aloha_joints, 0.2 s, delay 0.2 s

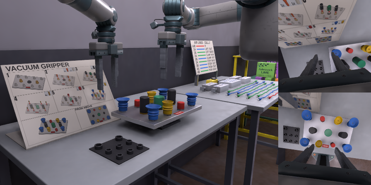R joints 86 10 -89 123 -94 93 -67, 401 43 215, 1 0 -100, 1 -100 0, 90. L joints 95 44 -106 110 89 -77 66, 568 232 177, 0 0 -100, 1 -100 0, 59. Torso joints 820. Base. Camera -118 797 340, 66 -72 -21, -74 -68 0
[1.652, 0.772, -1.844, 1.927, 1.547, -1.348, 1.155, 0.46, 1.494, 0.175, -1.555, 2.153, -1.645, 1.615, -1.171, 0.70, 0.820, 0.000, 0.000, 0.000]

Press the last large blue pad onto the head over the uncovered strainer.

[1.652, 0.773, -1.844, 1.926, 1.547, -1.348, 1.154, 0.46, 1.540, 0.369, -1.499, 2.275, -1.559, 1.641, -1.242, 0.70, 0.820, 0.000, 0.000, 0.000]
